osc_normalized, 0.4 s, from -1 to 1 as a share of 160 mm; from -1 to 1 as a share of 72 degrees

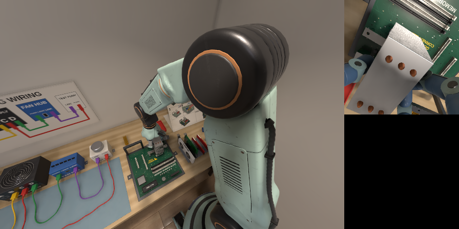R 391 101 146, 0 0 -100, 0 100 0, 29, tips 0 -44 146, 5 10 142, -9 10 141. Base. Camera 44 172 696, 63 -33 -70, -47 -88 0

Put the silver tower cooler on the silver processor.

[0.004, 0.003, -0.024, -0.006, -0.004, 0.009, 0.80, 0.000, 0.000, 0.000, 0.005, -0.001, 0.006, -0.001, -0.001, 0.006, 0.000, 0.000, 0.000]
